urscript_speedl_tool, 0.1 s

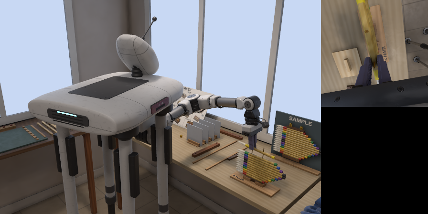R 456 684 1338, 9 99 -10, -74 0 -68, 13. Base. Camera 1665, 0 33 94, 100 1 0

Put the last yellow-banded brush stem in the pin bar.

speedl(in_tool([-0.008, 0.001, 0.054, 0.00, 0.00, 0.00]), a=5)
rq_move(254)
set_base([0.000, 0.000, 0.00])
